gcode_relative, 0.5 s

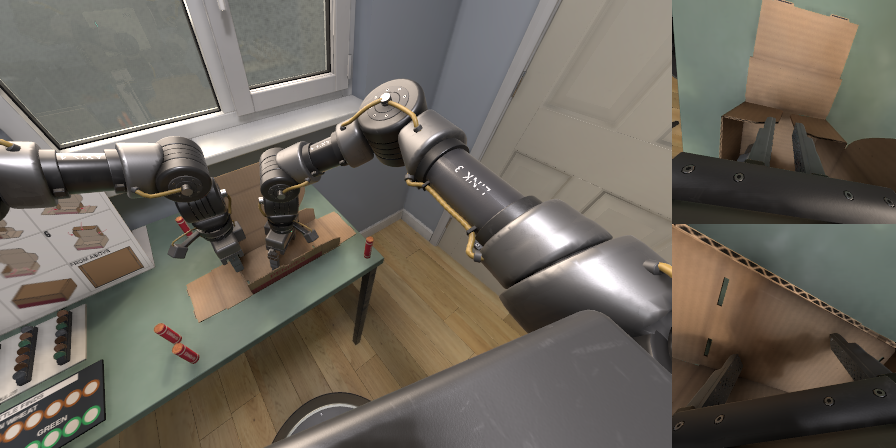R 558 -16 816, 7 11 -99, -84 54 0, 109. L 522 104 870, -2 -1 -100, 96 29 -2, 23. Base. Camera 120 -26 1386, 64 -21 -74, -32 -95 0

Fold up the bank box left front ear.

T1 G91 G1 X0.0 Y0.0 Z0.0 A0.0 B0.0 C0.0 S110.0
T2 G91 G1 X-0.8 Y-1.7 Z-8.3 A0.6 B-0.7 C0.1 S15.4
